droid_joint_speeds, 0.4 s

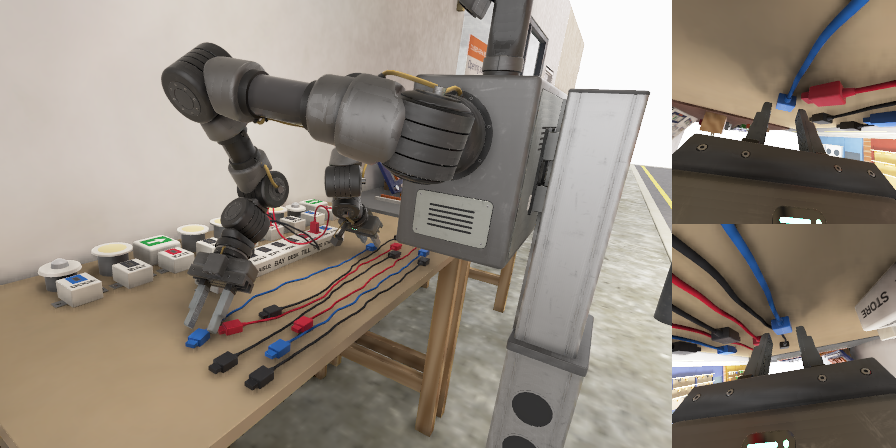R joints 102 -15 -140 113 -77 15 116, 389 -216 31, 0 -72 -69, 100 0 0, 34. L joints 102 11 -147 116 -77 9 112, 380 381 30, -23 69 -69, -95 -32 0, 34. Torso joints 745. Base. Camera -130 756 400, 53 -80 -28, -82 -57 7

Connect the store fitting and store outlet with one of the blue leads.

[-0.06, -0.01, -0.04, -0.05, 0.01, -0.03, -0.02, 0.69, -0.07, 0.02, 0.04, -0.06, -0.05, -0.03, -0.02, 0.69, 0.004, 0.000, 0.000, 0.000]
